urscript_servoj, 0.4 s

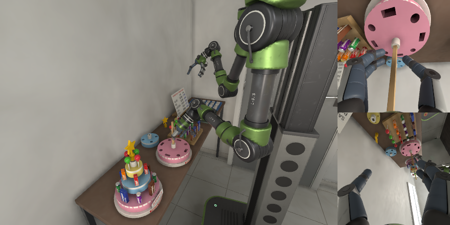R joints 57 16 130 -132 107 19, 409 -439 1262, 31 53 -79, -87 50 0, 100, tips 0 -59 146, 12 58 147, -12 58 147. L joints -47 -10 110 -45 -91 -63, 419 4 975, 41 -22 -89, 43 90 -3, 37, tips 0 28 145, 12 -27 147, -12 -27 147. Torso joints 785. Base. Camera 172 773 1514, 32 -85 -42, -94 -34 -5
servoj([0.9898, 0.2719, 2.2759, -2.3016, 1.8736, 0.3328]) # right
rq_move(53) # right
set_thumb([0.000, -0.059, 0.146]) # right
set_index([0.012, 0.058, 0.147]) # right
set_middle([-0.012, 0.058, 0.147]) # right
servoj([-0.8172, -0.1760, 1.9254, -0.7905, -1.5882, -1.1010]) # left
rq_move(180) # left
set_thumb([0.000, 0.028, 0.145]) # left
set_index([0.012, -0.027, 0.147]) # left
set_middle([-0.012, -0.027, 0.147]) # left
set_torso([0.785])
set_base([0.000, 0.000, 0.0000])

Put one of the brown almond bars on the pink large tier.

set_thumb([0.000, -0.060, 0.146]) # right
servoj([-0.8875, -0.2498, 1.9940, -0.7430, -1.4168, -1.2496]) # left
rq_move(179) # left
set_thumb([0.000, 0.027, 0.145]) # left
set_middle([-0.012, -0.026, 0.147]) # left
set_base([0.000, 0.000, -0.0002])
